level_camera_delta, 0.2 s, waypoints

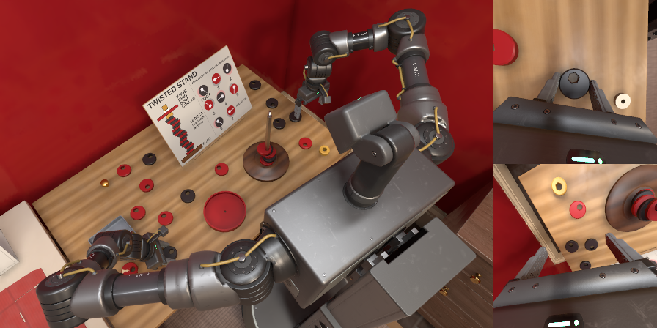R 234 1023 859, 0 100 0, -82 0 -57, 110. L -277 1192 348, 36 91 18, 44 0 -90, 54. Base. Camera 1210, -1 86 51, 100 1 0

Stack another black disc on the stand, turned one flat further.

R500500500 L496483500500500500491 B500500500
